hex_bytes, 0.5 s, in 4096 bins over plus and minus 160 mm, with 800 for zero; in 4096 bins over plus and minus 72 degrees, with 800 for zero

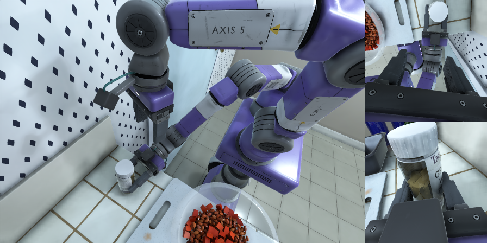R -105 553 237, -66 18 -73, -74 0 67, 52. L -34 320 272, 1 100 -1, -63 1 77, 66. Camera 600, 10 73 68, 99 -13 0

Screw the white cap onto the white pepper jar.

8008007C78008008003CE8008018008008008004D7
